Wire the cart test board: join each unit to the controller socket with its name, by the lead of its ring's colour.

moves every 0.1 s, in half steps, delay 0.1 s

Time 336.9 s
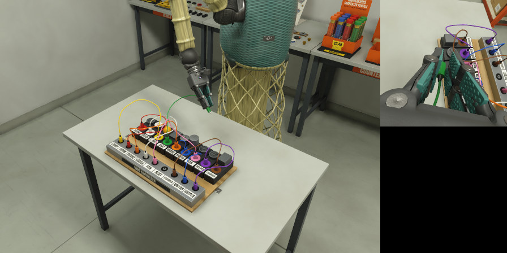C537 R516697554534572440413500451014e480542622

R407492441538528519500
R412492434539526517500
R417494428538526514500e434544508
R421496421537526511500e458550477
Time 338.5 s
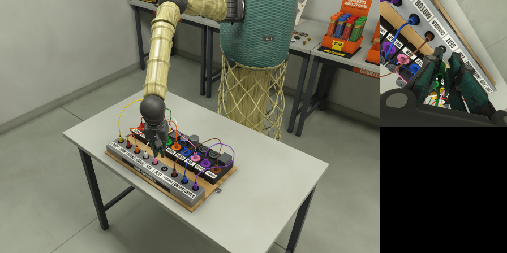C537 R469709487503597522401500513014e483593581

R498606513511508501500e489596481
R504586533504504500500e456560512
R506552552e439516533
R509520549e452488530
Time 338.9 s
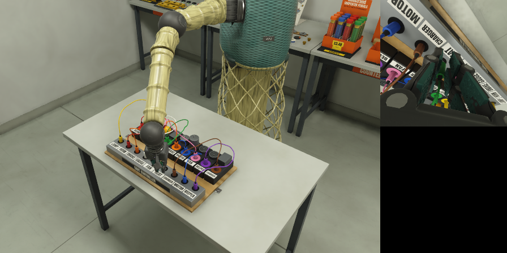C537 R468730490504595530402499518014e482615575

R509502527
hold
hold
hold
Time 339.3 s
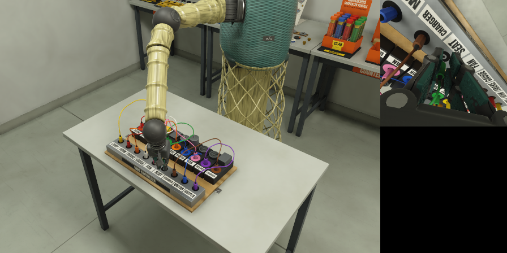C537 R470731495504595530402499518014e476613580

hold
hold
hold
hold
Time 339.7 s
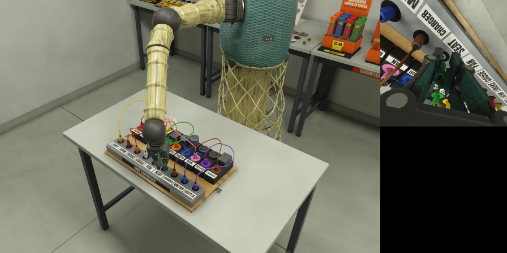C537 R469731495505595530402499518014e476613580

R501508503
R499518502
R499516502
R502510501
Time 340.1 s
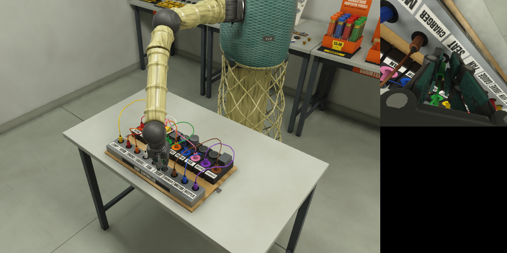C537 R469734495505595530402499518014e476614579

R502508501
R502508501
R500512500
R500518500
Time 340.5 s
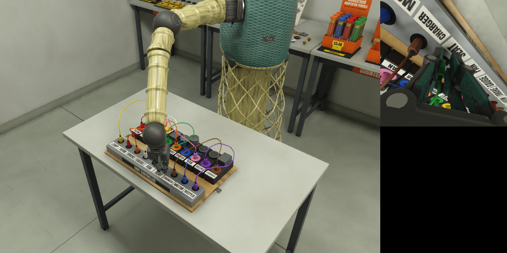C537 R469736495505595530402499518014e476616579

R502522501
R502524501
R501526503
R499530502
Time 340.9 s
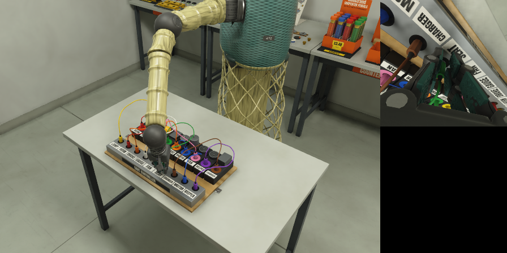C537 R469737495504595531402499518014e477618578

R499530502
hold
R501510503
R501500503
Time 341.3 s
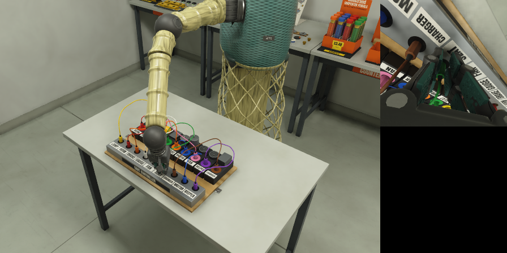C537 R469738495505595531402499518014e477619578

R501498503
hold
hold
R501498503500500500516
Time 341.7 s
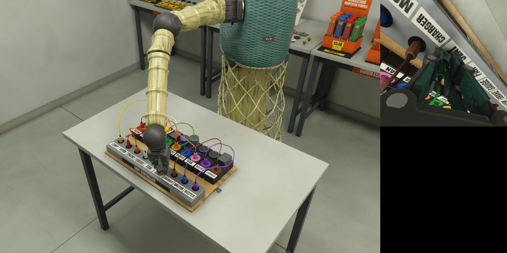C537 R469738495505595530402499518014e476617578

hold
hold
hold
R503480499
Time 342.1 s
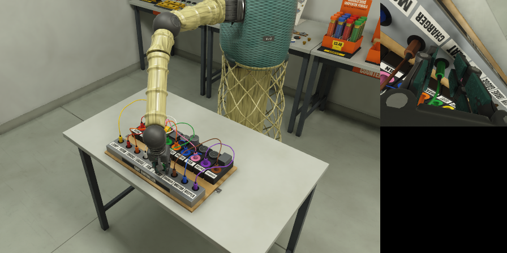C537 R469738496505595530402499518031e476617579

R501448498
R500414500
R501392503e489434522
R503382504e492426525
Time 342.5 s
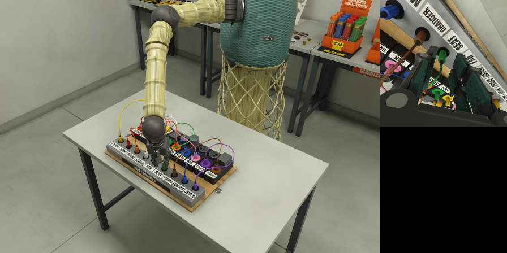C537 R469725495505595530402499518031e474611581

R504382506501500498500e493428528
R507382508501500498540
R512382512500500500540
R516382521502500501540
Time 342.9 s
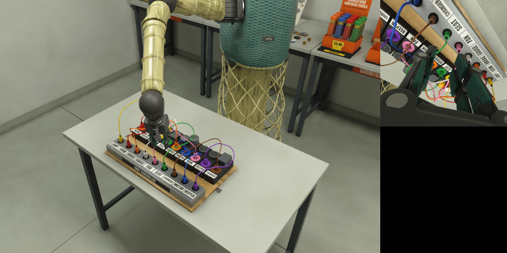C537 R470699497505596529402500518042e472595587

R525386530503500499540
R536398540501500498537e492426547
R544420551
R545444553
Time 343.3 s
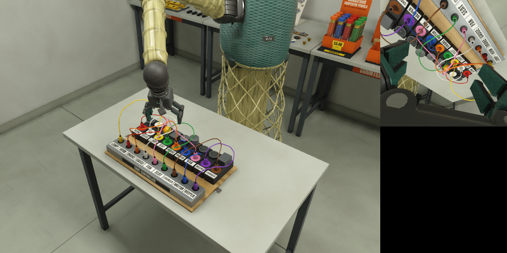C537 R476676504506596529402501518112e470579597

R541472549
R531488533
R517498515
hold
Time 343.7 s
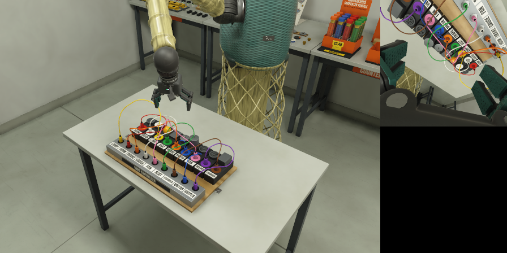C537 R483671513506596529402500518112e467569606

hold
hold
hold
hold
R503498499
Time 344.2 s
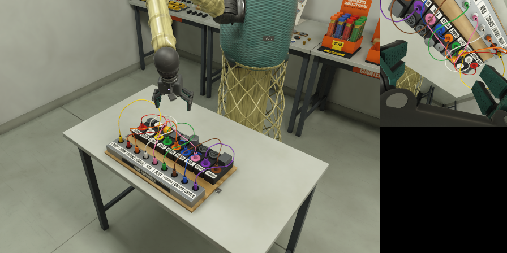C537 R483671513506595529402501518112e467569606

hold
hold
R502500501
hold
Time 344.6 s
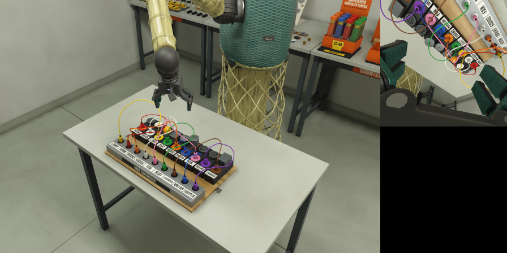C537 R484671513506595529402501518112e467569606

hold
hold
hold
hold
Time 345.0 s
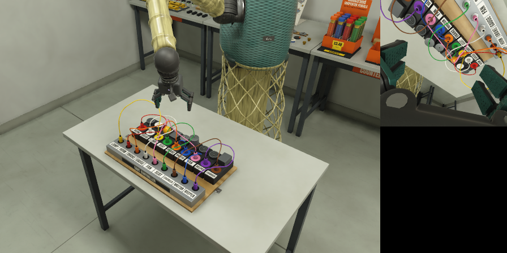C537 R484671513506595529402501518112e467569606

done
